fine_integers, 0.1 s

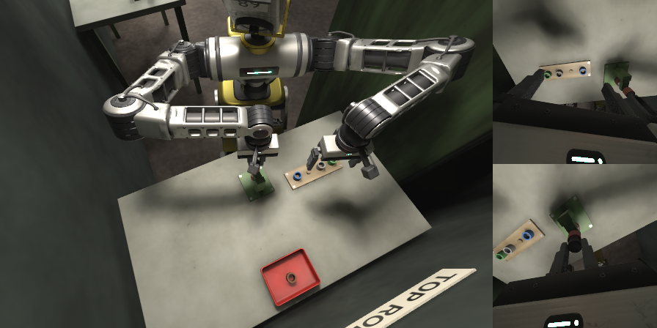R 344 -26 158, 1 0 -100, 0 -100 0, 24. L 398 176 223, 0 0 -100, 0 -100 0, 110. Base. Camera 645 -80 793, -42 3 -91, 8 100 0
34444,-2626,15781,31410,-16,80,2428,39794,17592,22253,-31390,4,-8,10967,0,0,0

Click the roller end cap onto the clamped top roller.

34539,-2560,14959,31409,-9,71,0,39800,17579,22242,-31391,13,25,11000,7,1,-1
